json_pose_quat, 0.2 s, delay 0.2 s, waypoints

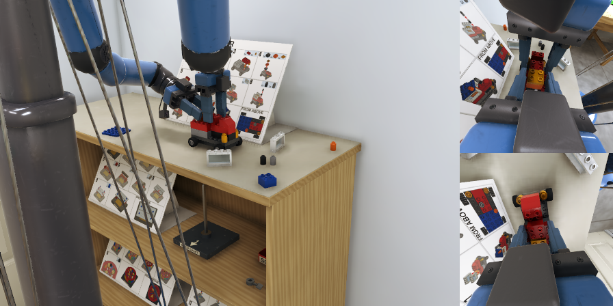R 449 115 92, 0 0 -100, -100 -2 0, 44. L 448 155 95, 2 -92 -38, -100 -2 0, 40. Base. Camera -445 -738 458, 69 62 -36, 66 -75 -3
{"right": {"position": [0.449, 0.115, 0.092], "rotation": [0.001, -0.714, 0.700, -0.002], "gripper": 0.044}, "left": {"position": [0.448, 0.155, 0.095], "rotation": [0.390, 0.594, -0.582, 0.396], "gripper": 0.040}, "base": [0.000, 0.000, 0.000]}

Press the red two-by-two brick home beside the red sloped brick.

{"right": {"position": [0.449, 0.117, 0.092], "rotation": [-0.001, -0.716, 0.698, 0.000]}, "left": {"position": [0.448, 0.154, 0.090], "rotation": [0.383, 0.598, -0.584, 0.394]}}
